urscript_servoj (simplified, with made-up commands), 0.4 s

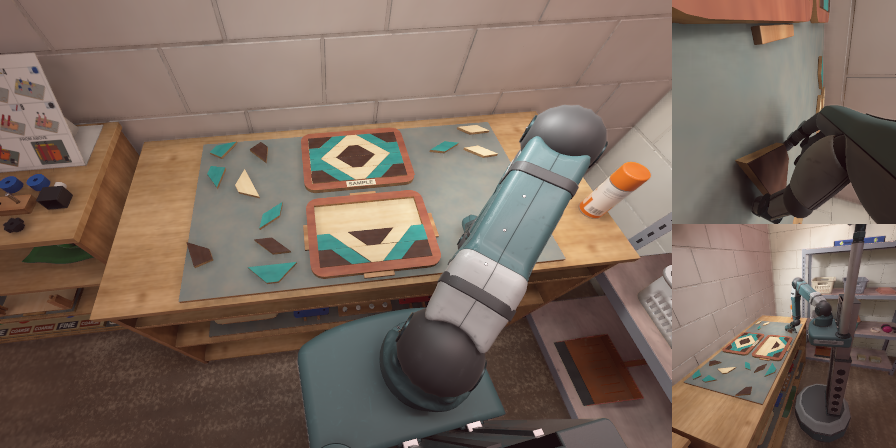R joints 48 58 123 -55 -58, 385 -388 26, -7 -67 -73, 100 -9 -2, 44, tips 15 7 124, 15 87 126, 6 43 74. Torso joints 763. Base. Head -13 57. Camera 8 158 855, 53 -12 -84, -22 -98 0
servoj([0.8331, 1.0186, 2.1504, -0.9599, -1.0069])
rq_move(139)
set_thumb([0.015, 0.007, 0.124])
set_index([0.015, 0.087, 0.126])
set_middle([0.006, 0.043, 0.074])
set_torso([0.763])
set_base([0.000, 0.000, 0.0000])
set_head([-0.2198, 1.0014])

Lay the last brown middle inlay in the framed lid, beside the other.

servoj([0.8345, 1.0192, 2.1496, -0.9577, -1.0085])
rq_move(157)
set_thumb([0.015, 0.011, 0.124])
set_index([0.015, 0.081, 0.125])
set_base([0.000, 0.000, -0.0002])
